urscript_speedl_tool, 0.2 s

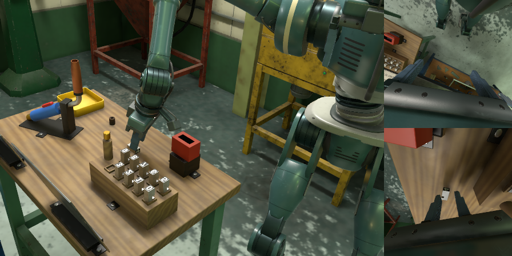R -111 584 828, -24 95 19, -36 10 -93, 31. L 331 262 648, 0 100 0, 88 0 -48, 110. Base. Camera 630, 3 54 84, 100 -6 0

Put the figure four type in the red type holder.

speedl(in_tool([0.017, 0.001, 0.004, 0.09, -0.19, 0.66]), a=5) # right
rq_move(183) # right
speedl(in_tool([0.000, 0.000, 0.000, 0.00, 0.00, 0.00]), a=5) # left
rq_move(0) # left
set_base([0.000, 0.000, 0.00])
